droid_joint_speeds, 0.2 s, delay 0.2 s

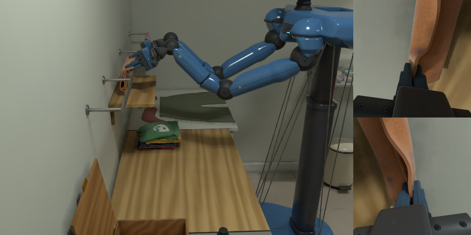R joints -8 55 80 -8 -71 -84, 844 -134 476, 90 0 -43, 43 0 90, 9. L joints -16 57 75 -15 -69 -77, 844 58 476, 90 0 -43, -43 0 -90, 8. Torso joints 686. Base. Camera 659 1715 901, -2 -92 -38, -100 3 -1

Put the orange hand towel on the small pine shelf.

[0.00, -0.09, -0.09, 0.00, 0.08, 0.01, 0.95, 0.01, -0.08, -0.09, 0.02, 0.05, 0.02, 0.95, 0.000, 0.000, 0.000, 0.00]
